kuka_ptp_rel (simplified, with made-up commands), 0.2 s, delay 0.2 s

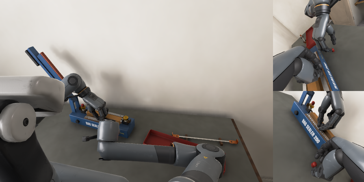R joints 57 39 -73 132 25 -90 82, 439 53 44, 6 1 -100, 95 30 6, 25, tips 17 24 124, 25 65 125, 6 65 125, -13 40 67. L joints 40 48 -20 104 98 -93 -48, 530 147 89, -1 -5 -100, 13 99 -5, 0, tips 17 -45 121, 25 -62 124, 6 -56 122, -14 -43 56. Torso joints 535. Camera -59 -194 673, 82 19 -55, 22 -98 -2

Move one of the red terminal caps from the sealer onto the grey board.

R: PTP_REL {A1 2.94, A2 0.00, A3 6.11, A4 -0.03, A5 6.58, A6 -2.96, A7 -2.11}
R: GRIP(11.3)
R: SET_thumb({thumb_x -0.1, thumb_y 1.1, thumb_z -1.0})
